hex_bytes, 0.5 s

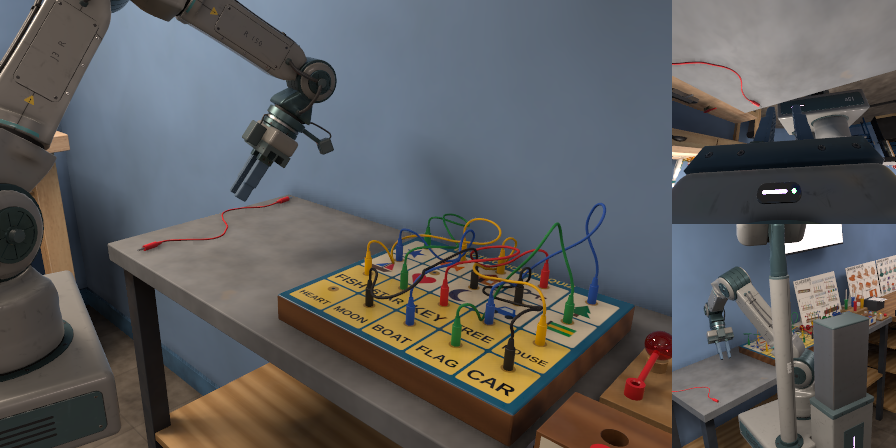R -164 284 950, -54 81 -23, 40 1 -92, 24. Base. Camera 1222, 0 34 94, 100 0 0

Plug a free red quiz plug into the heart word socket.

62C480BAC5B254059AC8F800800800
